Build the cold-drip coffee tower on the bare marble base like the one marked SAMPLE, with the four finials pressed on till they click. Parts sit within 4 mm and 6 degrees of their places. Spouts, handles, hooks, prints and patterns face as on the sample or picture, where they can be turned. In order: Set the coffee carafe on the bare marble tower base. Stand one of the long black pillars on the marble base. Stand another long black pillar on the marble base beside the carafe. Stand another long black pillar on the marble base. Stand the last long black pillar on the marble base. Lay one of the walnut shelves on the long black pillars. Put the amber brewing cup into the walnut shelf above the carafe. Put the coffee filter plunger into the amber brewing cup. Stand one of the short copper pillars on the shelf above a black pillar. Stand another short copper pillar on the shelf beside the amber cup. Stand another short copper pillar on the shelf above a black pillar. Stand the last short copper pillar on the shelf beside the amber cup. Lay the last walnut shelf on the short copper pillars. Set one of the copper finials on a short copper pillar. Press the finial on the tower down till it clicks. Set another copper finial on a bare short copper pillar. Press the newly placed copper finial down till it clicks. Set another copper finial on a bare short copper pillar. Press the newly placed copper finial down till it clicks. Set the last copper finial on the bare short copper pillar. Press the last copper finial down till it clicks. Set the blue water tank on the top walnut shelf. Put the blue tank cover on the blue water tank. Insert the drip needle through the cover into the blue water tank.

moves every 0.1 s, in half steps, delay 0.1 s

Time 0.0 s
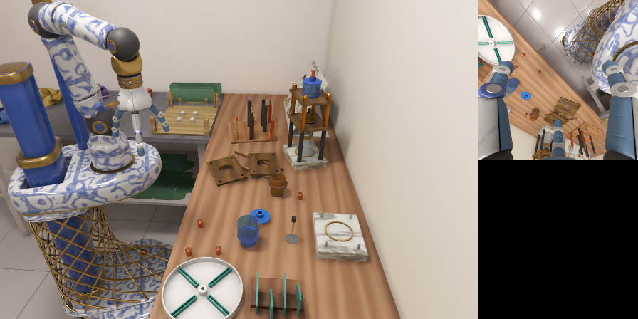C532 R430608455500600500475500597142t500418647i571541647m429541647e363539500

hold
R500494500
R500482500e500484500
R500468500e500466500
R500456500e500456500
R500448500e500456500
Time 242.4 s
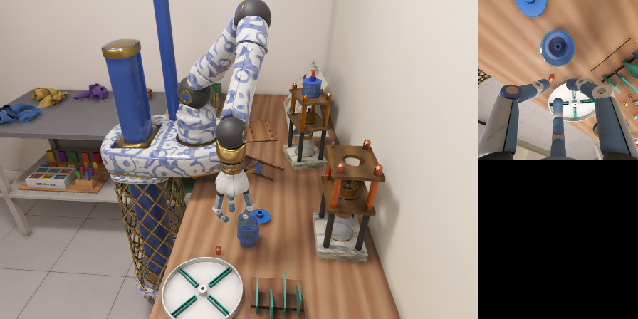C532 R489660425500600501510501400032t500476646i521512646m479512647e508540478

R453572487498512500500
R469554493498508500500
R482534497
R492516499500502500500
hold
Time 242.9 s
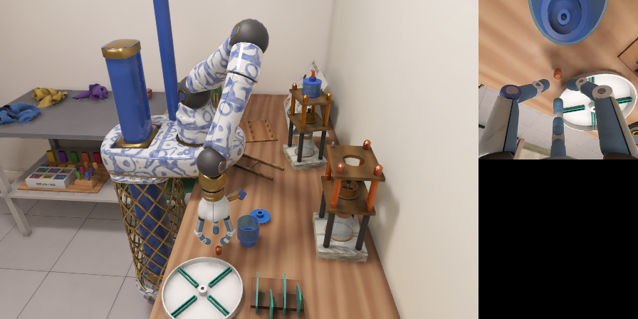C532 R481673423500600500503500400032t500476646i521512646m479512647e505547466

hold
hold
hold
R506510503
R511524508
R509538507
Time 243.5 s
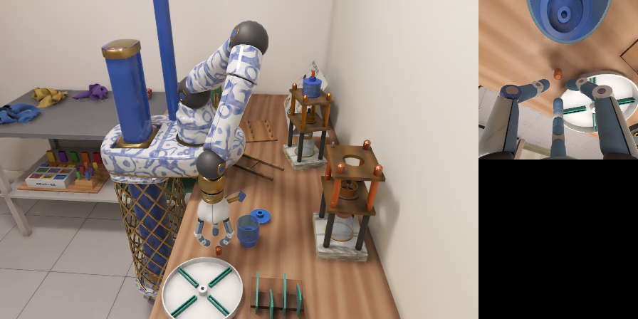C532 R482675423500600500503500400032t500476646i521512646m479512647e506548465

R505546505e507530479
R504540503
R500528500
R500514502
R500504500
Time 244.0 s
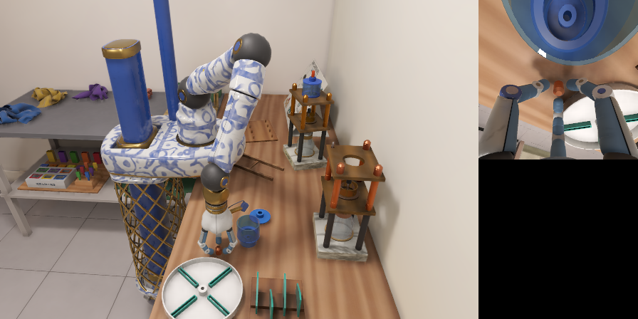C532 R483685424500600500502500400032t500476646i521512646m479512647e506554461

hold
hold
Rt500502500i498499500m503498500
Rt500505500i496498500m505497500
hold
Rt500505500i496498500m505497500
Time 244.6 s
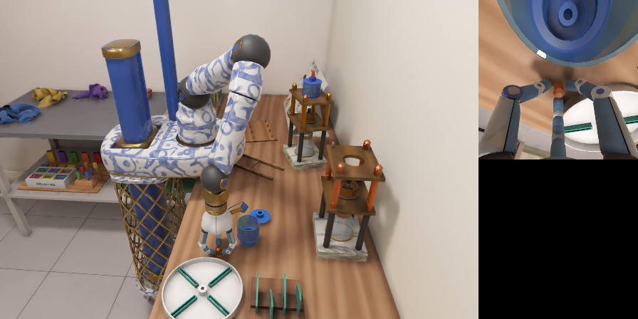C532 R483685424500600500503500400024t500480646i518510647m483510647e506554461

Rt500504500i496498500m505497500
Rt500504500i496498500m505497500
Rt500505500i496497500m505497499
Rt500501500i499499500m502499499
Rt500505497i492496496m508495495
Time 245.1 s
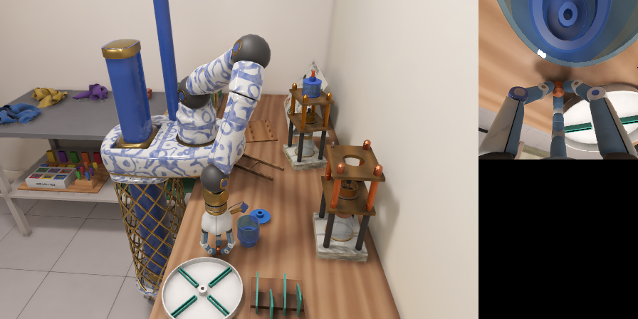C532 R483685424500600500503500400015t500484647i515508647m487507647e506554461

Rt500511494i485492491m515491491
Rt500515492i481489488m519489488
Rt500514493
Ri483490489
hold
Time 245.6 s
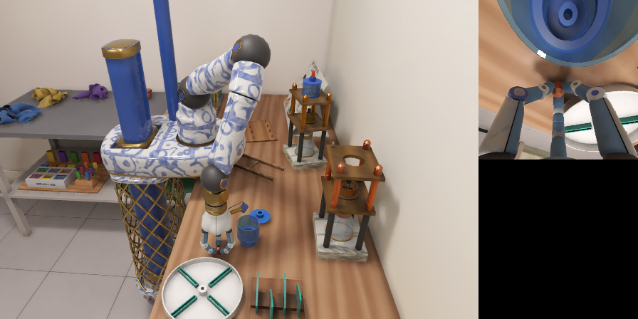C532 R483685424500600500503500400012t500485646i513507646m489507646e506554461

Rm517489489
R500498500
R500486500
R504468501
R515442506500498500500
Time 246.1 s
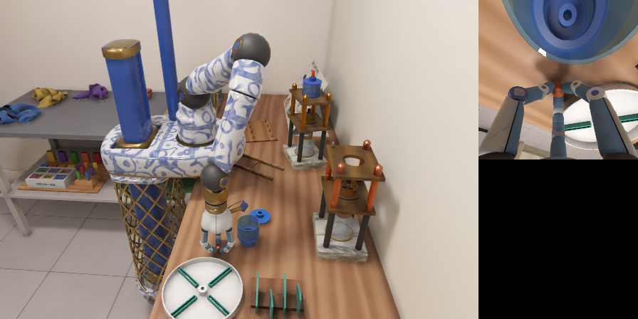C532 R484682424500600500503500400012t500485646i512507646m489506646e506551463

R529422510500496500500
R542410515500492500500
R554404520500490500500
R561404524500488500500
R565410524500486500500e505460586
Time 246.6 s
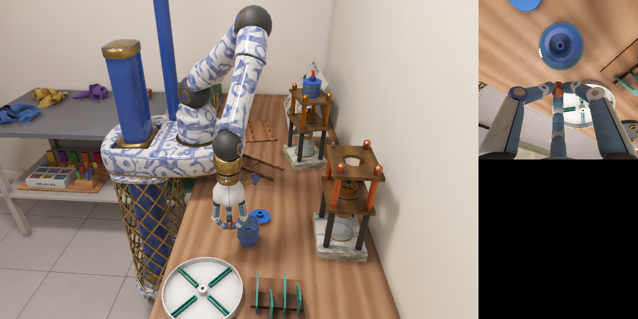C532 R495658429500600499510499401012t500485646i512507646m489506646e508537483

R569410523502484500500e499464583
R573414525502484500500i484489490
R575414528502484500500
R577416528500484500500
R579420528500482500500
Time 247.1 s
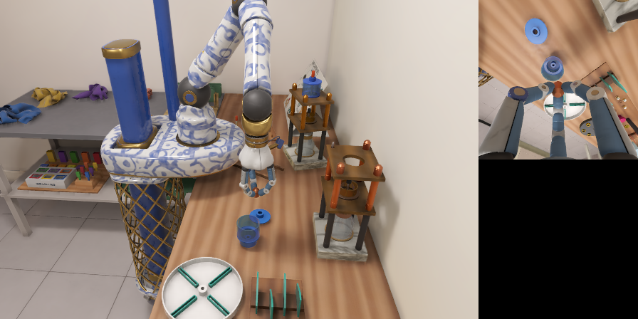C532 R514635435500600500525500403012t500485646i513507646m489506646e505528503

R581422529502482500500
R583424529502484500500
R584426531500484500500
R586430533500484500500
R590432534502484500500t500514492m516488489e513506522
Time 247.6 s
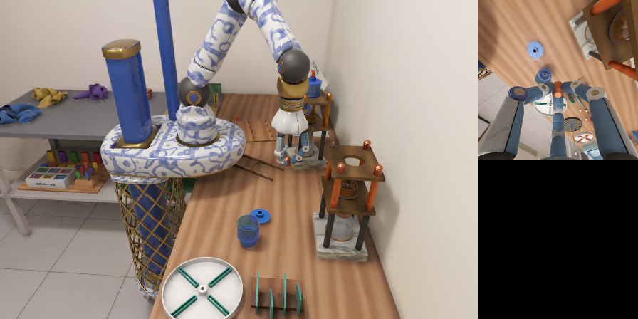C532 R538613444500600500541500409012t500485646i513507646m489506646e502525512

R592442532502484500500e524512516
R596448535500486498500e526516512
R594458537500488498500
R584472531500490500500
R563488522502492500500
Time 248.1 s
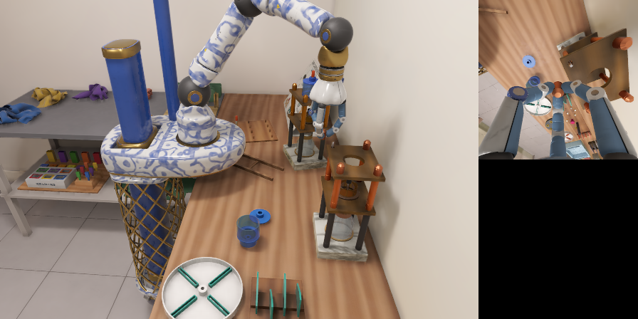C532 R559602452499600500550500414012t500485646i513507646m489506646e509529515

R540500514
R519502507500498498500
hold
hold
R498500500
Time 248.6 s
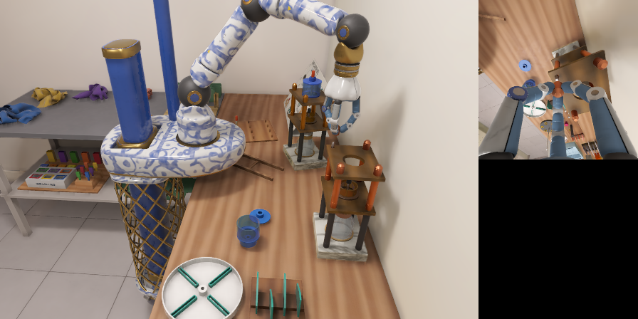C532 R565602454500600500552500415012t500485646i513507646m489506646e512531515

hold
hold
hold
R498512500
R496524499498500500500
R496528499
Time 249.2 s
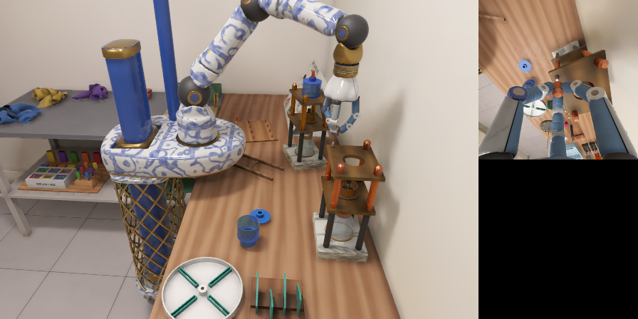C532 R564605454500600500552500415012t500485646i513507646m489506646e512531515

R498526500
R500522500
R500522500
R498520500
R498518500
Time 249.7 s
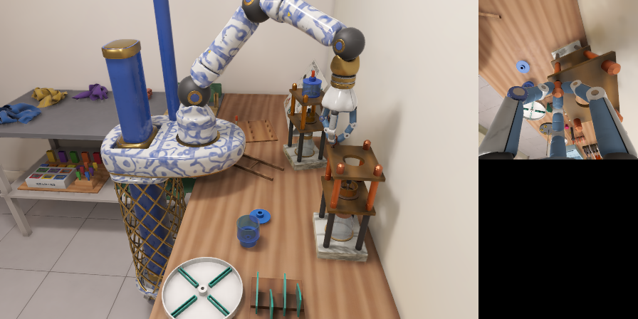C532 R564611454500600499552499415012t500485646i513507646m489506646e513532516

R500510500
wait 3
Rt500507497i492494496m508494496
Rt500500501i499500500m501500500
Rt500499500i501500500m499500500
Rt500499500i501501500m499501500
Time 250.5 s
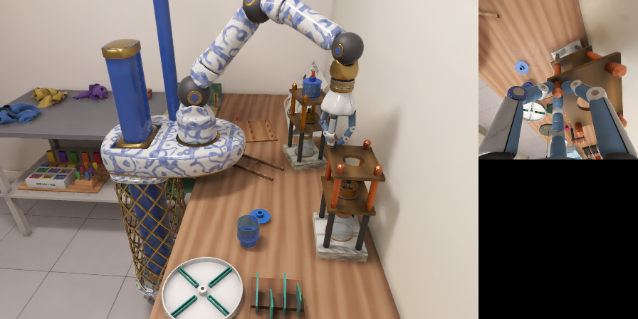C532 R564612454500600499552499415014t500483646i513508646m488507647e513532516

Rt500498499i502501499m498501499
Rt500498499m498501499
Rt500498500i502501500m498501500
Rm496502500
R500494500i502501501m496502501
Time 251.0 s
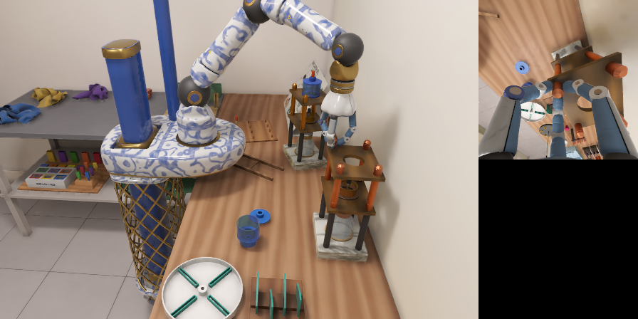C532 R564613454500600499552499415021t500480646i516509646m485508646e513533516

R500484500t500499501
R498478502
R498476502i501501500m499501500
R500480502502500500500
hold
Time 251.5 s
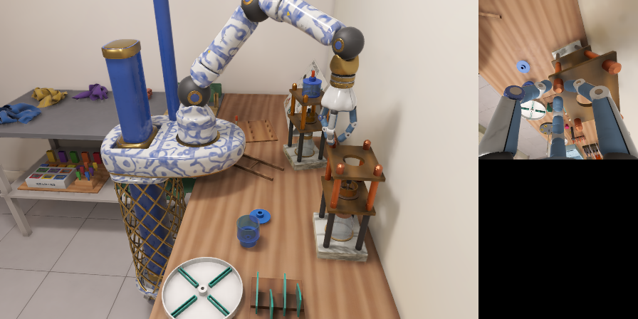C532 R564608455500600499552499415025t500479647i517510646m482510647e512531515

R500498500
hold
Rt500506500i497498500m504498500
hold
Rt500506499i496498500m504498500
Rt500504500i496498500m504498500
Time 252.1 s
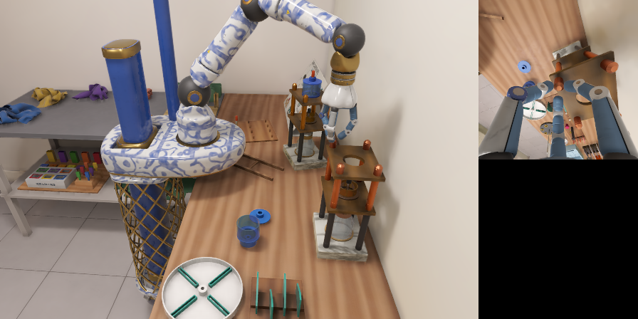C532 R564607455500600500552500415017t500485647i515509646m485509647e512531515

Ri496498500m504498500
Rt500499500i498499500m502499500
Rt500508496i491494495m510494495
Rt500501500i499499500m502499500
R500504500t500505498i494497497m506496497
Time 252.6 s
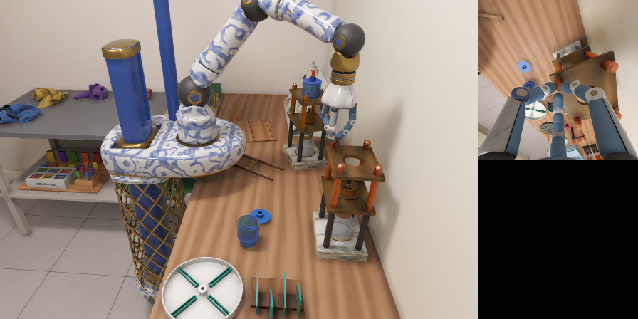C532 R564607455500600500552500415003t500491645i508505644m492505645e512531515

R500510500t500510494i487493492m513492491
R500516500t500497501i502501502m497501502
R500522500i503503503m496503502e509508505
R500530500t500496502i503503502m498503502
R502536500t500501500i496498498m505498498
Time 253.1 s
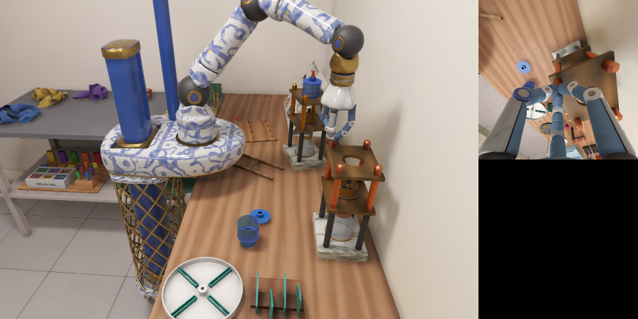C532 R564609455500600500552500415007t500490645i511507646m490506646e513532516

R500530500
R500528500
hold
hold
hold
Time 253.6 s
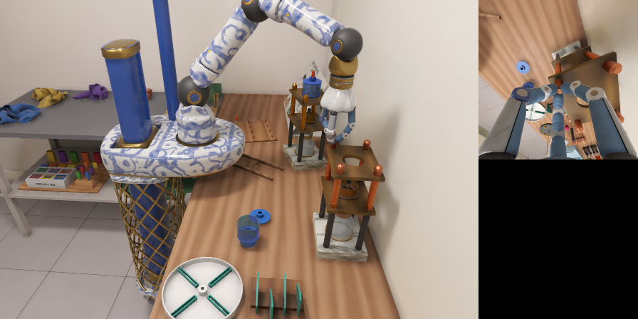C532 R564610455501600500552499415007t500491644i511507645m490506645e513532516

R502530500
R502532500
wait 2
R502520500t500501500i497498499m503498499
R502506500t500499500i499500500m501500500
R500482500t500499500i499500500m500499500
R496456499i501500500m500500499
R486442496500502500500t500498500i502501500m498501500
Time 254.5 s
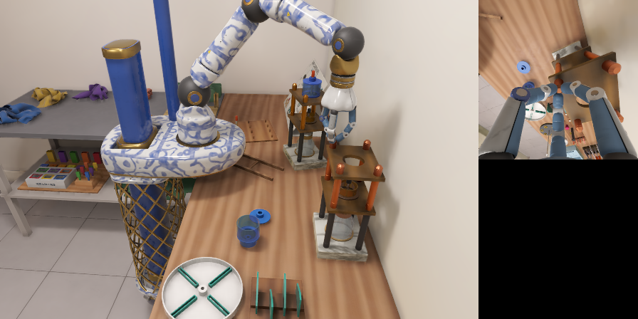C532 R564605455500600500552500415007t500490644i511507645m490505645e511531515

R475446492500504500500t500490501i508504501m492505501
R454474485500506500500t500484502i513507501m487508501
R435504478500506500500t500481502i517509501m484510501
R423534472500508500500t500481501i517510501m483510501e474482500
R419554471500512502500t500482500i517510500m483510500
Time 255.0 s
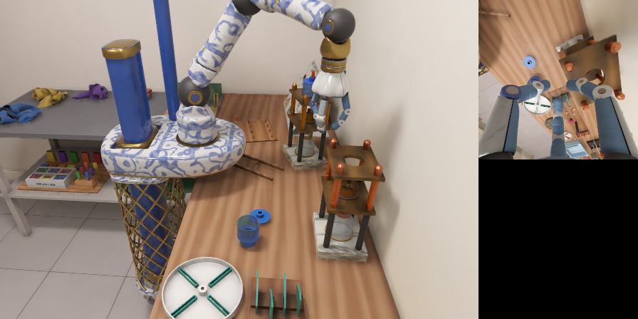C532 R552600451501600500548500413042t500471646i526515646m476514646e503526515

R423566474500514502500t500482500i517510500m483510500
R427570475500512500500t500487500i511506500
R429574473500512500500
R431574475500514502500
R433578478498514502500
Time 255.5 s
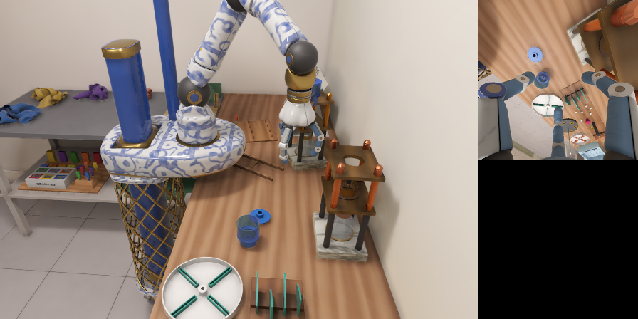C532 R532619444500600501538500407084t500450647i543525647m457525647e502525511

R437578478498514500500m499500500e522516475
R437580478500514500500
R437584476500514502500
R441584479500512502500
R444584481498510500500
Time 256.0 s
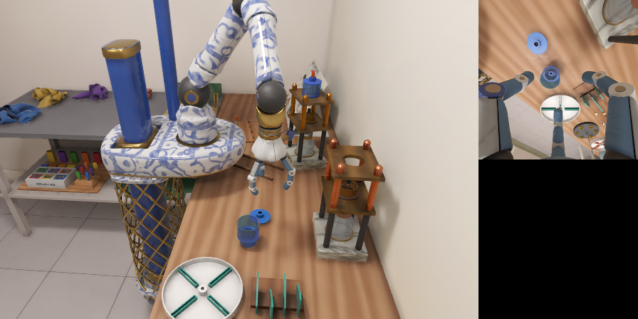C532 R515641438500600500525501403085t500449647i544525647m456525647e508530500

R450580482498508500500
R456572485500508500500
R471550492500506500500
R484530496e509516479
R494514499
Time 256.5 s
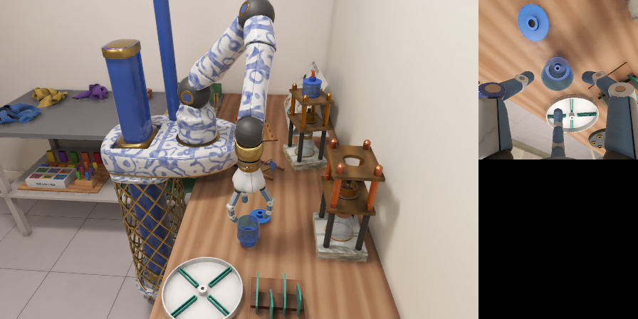C532 R504659434500600500519500402085t500449647i544525647m456525647e511537488

R498504500
hold
hold
hold
R504514503
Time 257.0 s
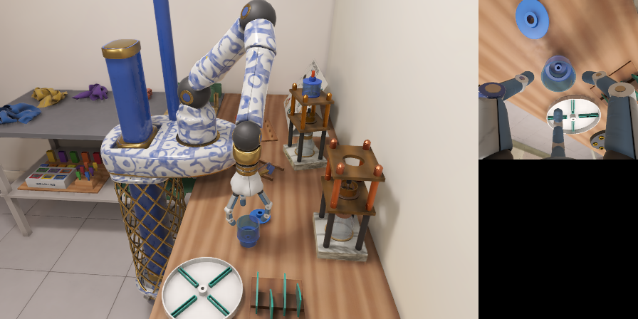C532 R504660434500600500519500402085t500449647i544525647m456525647e511537488

R505528505
R505542505
R501550504
R500542502
R500528500
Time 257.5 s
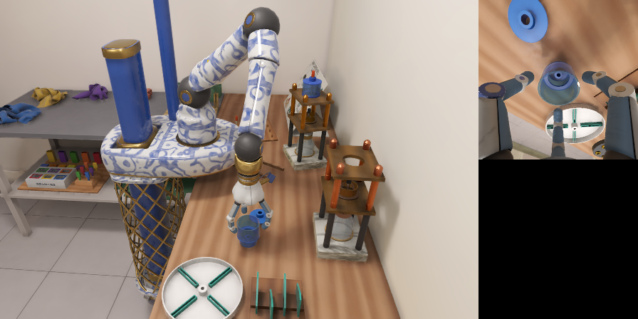C532 R505671435500600500519500402085t500449647i544525647m456525647e514542482

R500514500
hold
hold
hold
Rt500505500i496498500m504498500
hold
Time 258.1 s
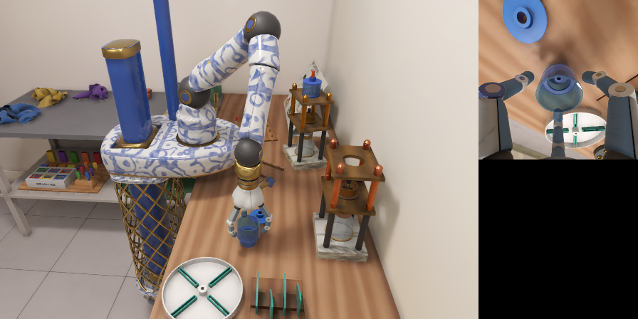C532 R505672435500600500519500402081t500452647i542524647m458524647e514543481

Rt500505500i496498500m504498500
Rt500505500i496497500m504498500
Rt500505500i496497500m504497500
Rt500505500i496497500m504497500
Rt500505500i495498500m504497500
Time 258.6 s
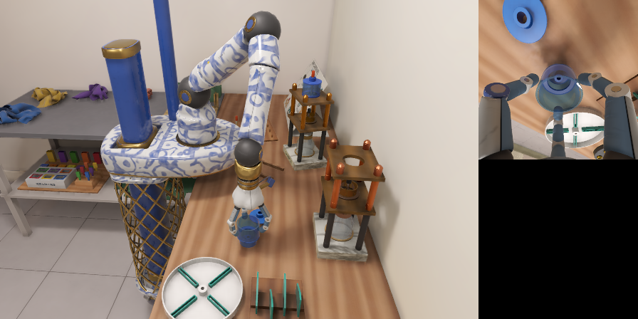C532 R505672435500600500519500402069t500458647i537521647m463521647e514543481

Rt500501500i499500500m505498500
Rt500501500i499499500m501500500
Rt500505499i493496499m506497499
Rt500510498i487492497m511493497
Rt500512497i484491496m515491496
hold
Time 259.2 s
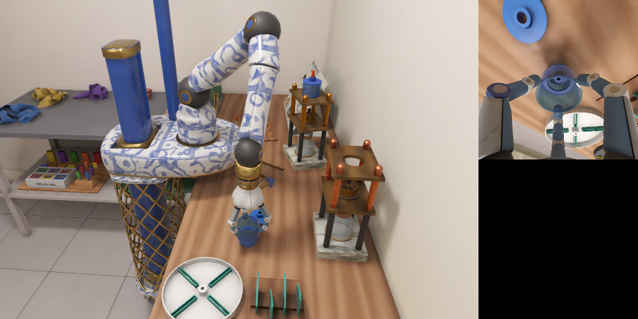C532 R505672435500600500519500402064t500460646i535520647m465520646e514543481

hold
R500486500i486491496
R500468500
R500448500
R502430500
R508412501500496500500e481460556
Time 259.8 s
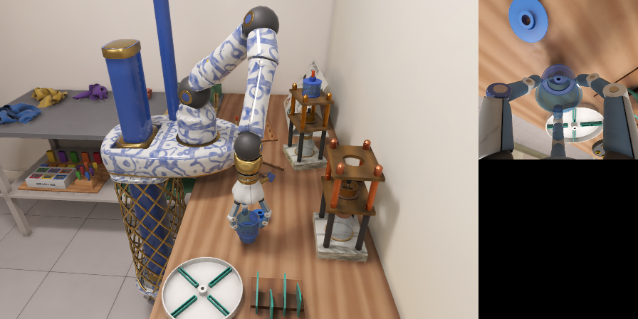C532 R505662435500600500519500402064t500460646i535520647m465520646e511537487

R516398502500490500500
R526392502500486500500
R534392501500484500500
R544396501500482502500
R554400502502480502500
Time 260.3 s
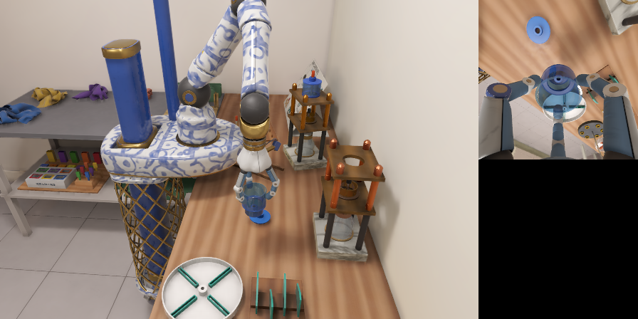C532 R511637435501600499529499404064t500460646i535520647m465520646e502526503

R562404503502480500500
R568406504500478500500e490492525
R574410505500478500500
R580416504500478500500
R585422503500478500500
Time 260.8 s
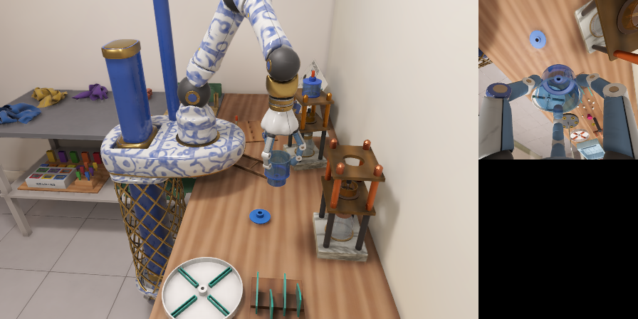C532 R528612436500600500547500412064t500460646i535520647m465520646e500524508

R588428505500476500500
R594434506502476500500
R600440505502478500500
R604452506500480498500
R606464506500482498500
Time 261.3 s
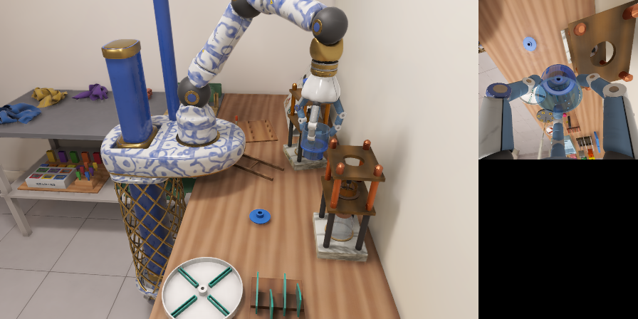C532 R555592438499600500565500424064t500460646i535520647m465520646e509530504

R602484507500484498500
R590506506500486498500e553554470
R562520503500490498500e540542480
R534524501500494498500e522524489
R514514500e509508495
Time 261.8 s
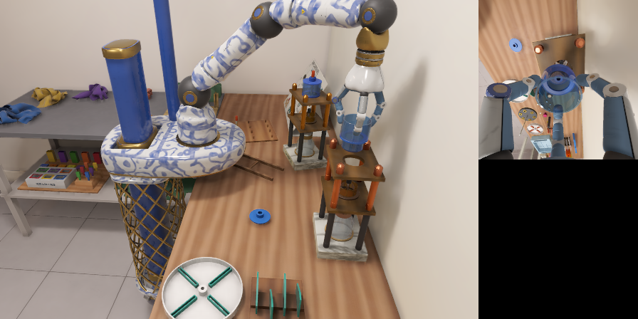C532 R574592439499600500572500431064t500460646i535520647m465520646e520541498

Re502500498
hold
R500500500
hold
hold
R498510498
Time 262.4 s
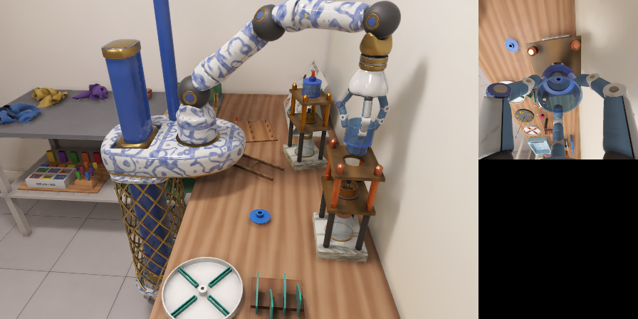C532 R575593439500600500573500431064t500460646i535520647m465520646e520542498

R495520495498500500500
R497526495
R498524498m513491496
R498524498
R498524498
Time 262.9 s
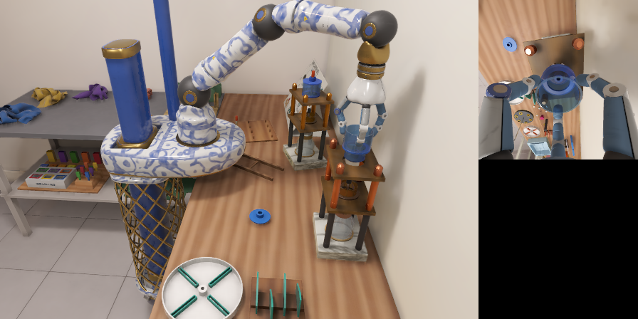C532 R574599438500600499573499431064t500460646i535520647m465520646e521542499

R500528498
R500530500
R500528500
R500520500
R500510500
